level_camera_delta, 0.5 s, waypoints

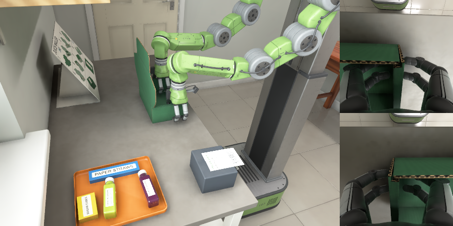R -25 636 1053, 0 100 -1, 35 -1 -94, 26, tips 19 -21 130, 18 21 130, -18 21 131, -18 -21 130. L 49 636 838, 0 100 0, 33 0 -94, 25, tips 18 21 130, 18 -21 131, -18 -21 130, -18 20 130. Base. Camera 1506, 2 59 81, 100 -3 0

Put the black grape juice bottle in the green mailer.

R501395501500500500500t500501499i500500500m500500500r500500500 L501396500500500500499t500500500i500500500m500501500r500500500 B500500500
